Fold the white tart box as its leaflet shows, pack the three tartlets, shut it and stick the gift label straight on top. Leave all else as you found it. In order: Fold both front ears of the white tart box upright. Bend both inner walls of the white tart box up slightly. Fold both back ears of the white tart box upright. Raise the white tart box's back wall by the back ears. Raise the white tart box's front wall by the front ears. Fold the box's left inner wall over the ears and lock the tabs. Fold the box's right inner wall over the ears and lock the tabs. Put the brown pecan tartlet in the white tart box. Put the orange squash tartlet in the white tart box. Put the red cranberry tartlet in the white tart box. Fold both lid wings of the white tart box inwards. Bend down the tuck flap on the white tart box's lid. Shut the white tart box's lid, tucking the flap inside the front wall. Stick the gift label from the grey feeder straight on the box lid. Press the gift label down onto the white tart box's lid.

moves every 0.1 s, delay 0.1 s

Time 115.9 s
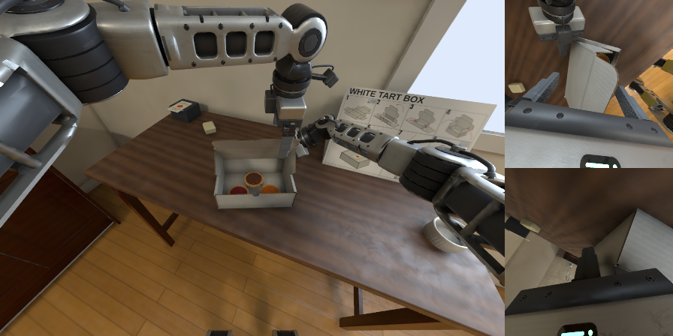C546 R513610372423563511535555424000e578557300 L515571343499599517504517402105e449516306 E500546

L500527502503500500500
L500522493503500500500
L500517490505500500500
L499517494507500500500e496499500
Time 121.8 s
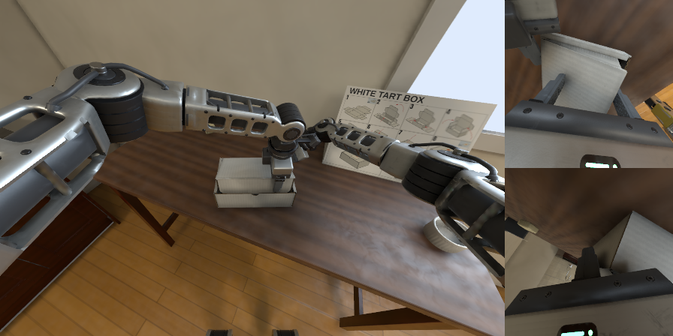C546 R513611371423563511535556425000e579557300 L515602339499598520502520402086e448529308 E500546

L500510492491500500500
L500508493491500500506
R500499505 L500507494492500500500
R501497509 L500506497493500500500
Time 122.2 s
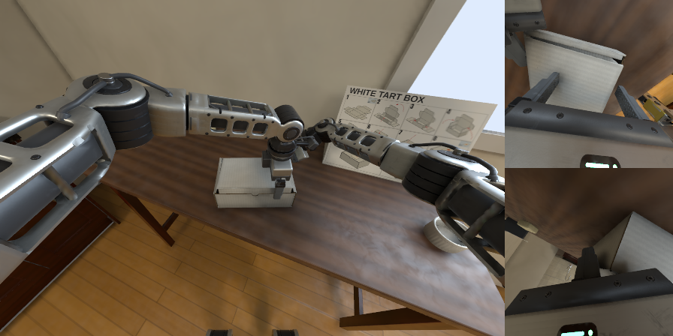C546 R513611371423563511535555424000e578557300 L515605336500600508502508400105e449533308 E500546

R507489508 L500507498495500500500
R516481505 L500507498496500500500
R531472498502498496500
R543469489505494492500 L500505498
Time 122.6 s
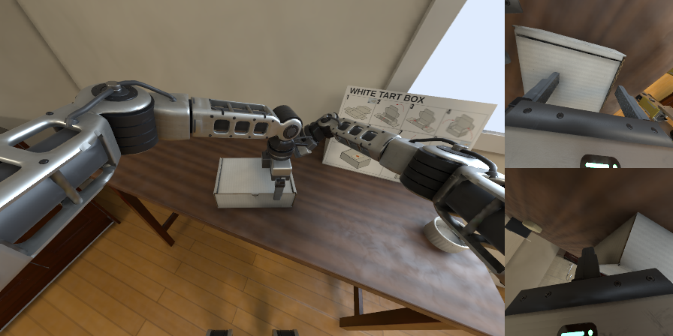C546 R517606374423563511535556425000e579555301 L515606336500600504502504400105e450534308 E500546

R551474477510490484500
R552482466515486477500 L500504498
R552487460517483474500 L500498498
R552488460517483473500e543470463 L499490498
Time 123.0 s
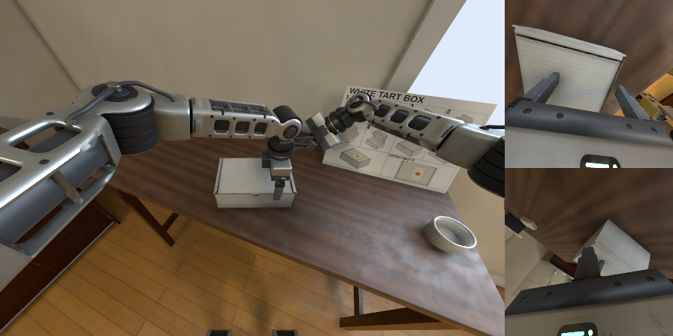C546 R537595365437577512557555439000e599544292 L515606336500600504502504400105e450534308 E500546

R548488463515484474500 L494475499
R542488467514486477500 L484461499
R533491475511489482500 L468455499e467472500
R524494483507492487500 L458457500e458473497
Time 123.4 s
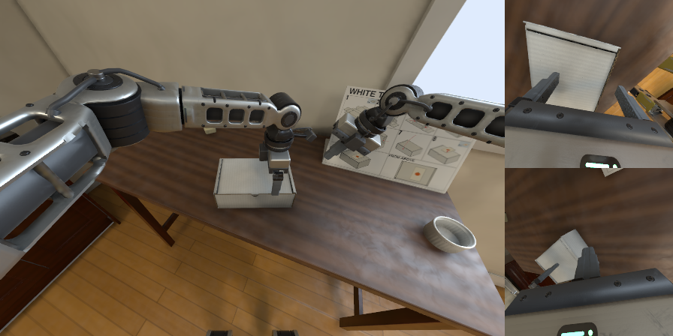C546 R557590349465591521586540467000e615534277 L511597335500600502502502400105e445530308 E500546

R512497491503495493500 L470473500e470483496
L489491500
hold
hold
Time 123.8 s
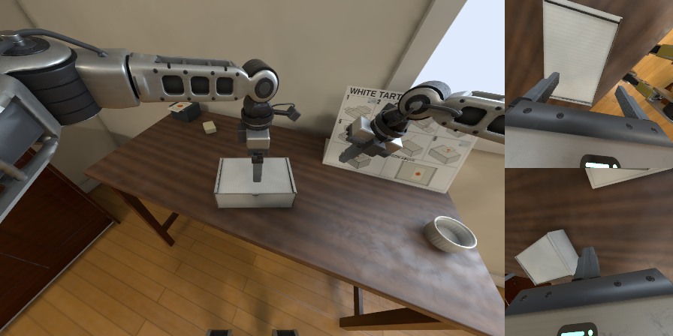C546 R564588344475593525592531477000e618532271 L500585335500600502502502400105e434521307 E500546

hold
R498500500500501501500
R495500502501503504500
R490500503501505507500
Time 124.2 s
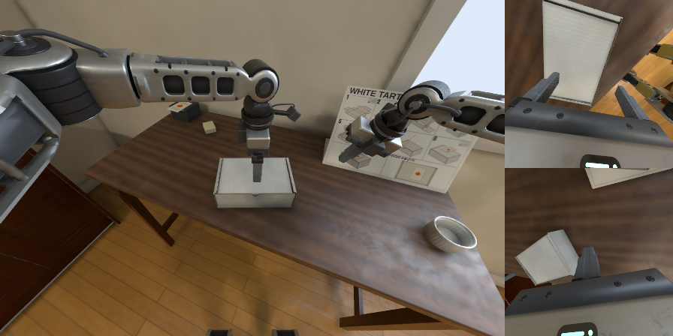C546 R563588344474593525592532476000e618532271 L500585335500600502502502400105e434521307 E500546

R484499504500507511500
R479498506500510515500
R475495509500514519500
R472492510499517523500
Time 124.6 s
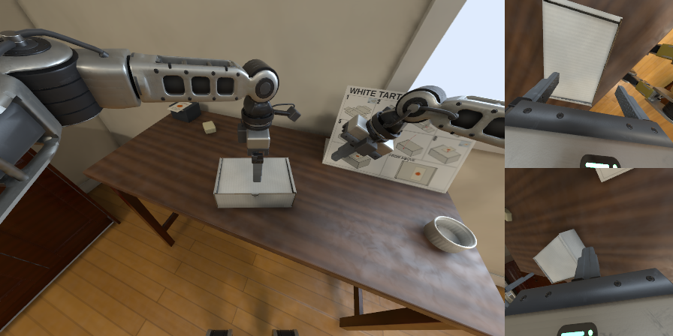C546 R556587347461587530580549465000e618534271 L500585335500600502502502400105e434521307 E500546

R470489511498519527500
R471486513497521530500
R473481515495523534500
R477477517493525537500e501516495
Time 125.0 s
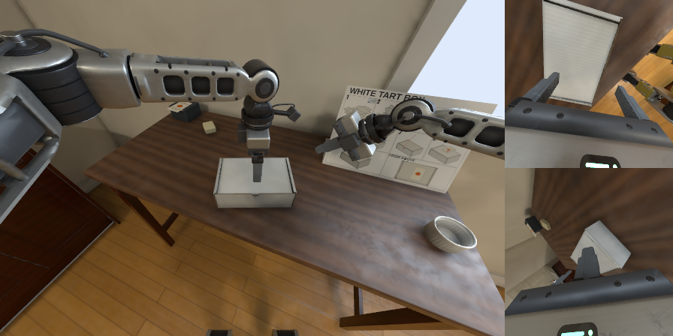C546 R544583351442571540548570446000e618537270 L500585335500600502502502400105e434521307 E500546

R484474519491526540500e501518494
R492472520490527543500e501517493
R501470522488528546500
R511471522487528548500
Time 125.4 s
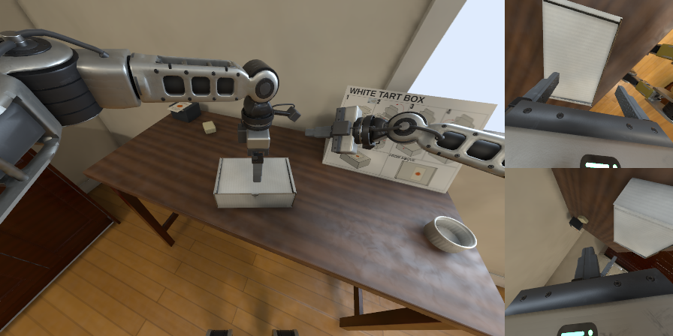C546 R537571360429533562470566430000e618545268 L500585335500600502502502400105e434522307 E500546

R523474522487527549500
R534479521488527550500e500519490
R543485518489527551500e500515491
R550489514491527551500e500513491
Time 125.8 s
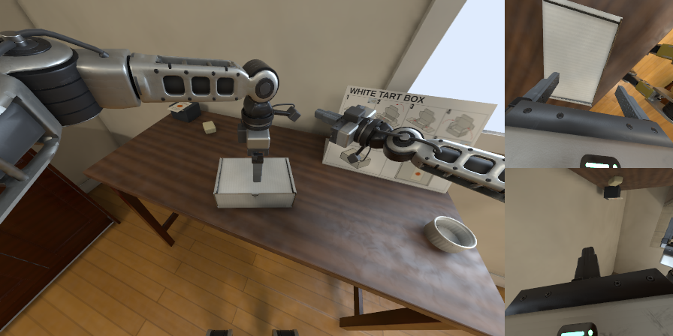C546 R546562369443504582419516443000e619550265 L500585335500600502502502400105e434522307 E500546

R557497509492527550500
R561504503494526548500
R563510497497526545500
R563514491499526541500
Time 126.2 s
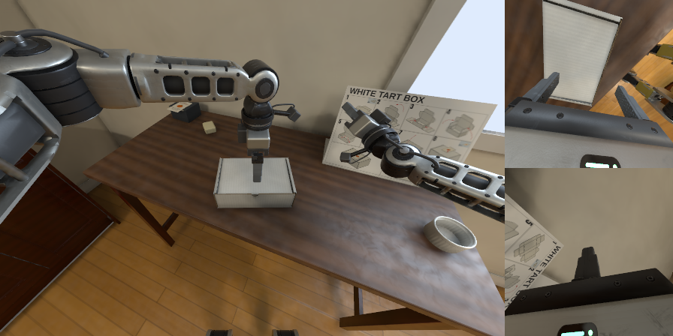C546 R569560373484487598418446480000e619556260 L500585335500600502502502400105e434522307 E500546

R560518486501525538500
R555520481503524534500
R549521478504523530500
R543520477504522526500
